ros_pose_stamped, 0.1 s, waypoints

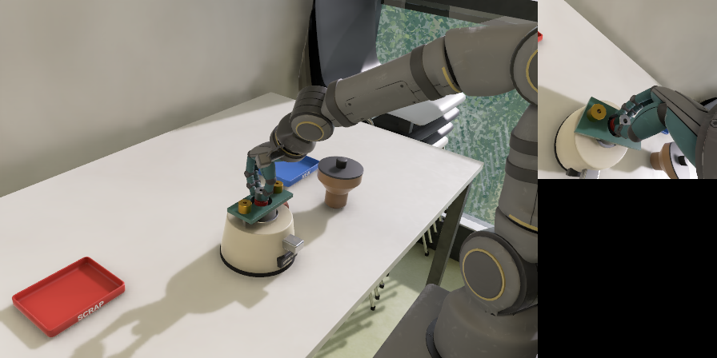R 470 -5 877, 1 1 -100, 94 -35 1, 14, tips 12 25 104, 21 50 105, 6 54 104. Base. Camera 27 594 1334, 50 -70 -50, -79 -61 6
pose: {position: {x: 0.4703, y: -0.0054, z: 0.8768}, orientation: {x: 0.823, y: 0.568, z: 0.008, w: 0.001}}
gripper: {position: 0.0141}
thumb: {thumb_x: 0.0120, thumb_y: 0.0254, thumb_z: 0.1041}
index: {index_x: 0.0212, index_y: 0.0498, index_z: 0.1054}
middle: {middle_x: 0.0057, middle_y: 0.0544, middle_z: 0.1043}
base: {forward: 0.0000, left: 0.0000, turn_left: 0.000}

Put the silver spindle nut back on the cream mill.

pose: {position: {x: 0.4716, y: -0.0069, z: 0.8768}, orientation: {x: 0.962, y: 0.273, z: 0.003, w: 0.007}}
gripper: {position: 0.0002}
thumb: {thumb_x: 0.0164, thumb_y: 0.0432, thumb_z: 0.0981}
index: {index_x: 0.0183, index_y: 0.0385, index_z: 0.1012}
middle: {middle_x: 0.0045, middle_y: 0.0460, middle_z: 0.1013}
base: {forward: -0.0001, left: 0.0002, turn_left: 0.001}
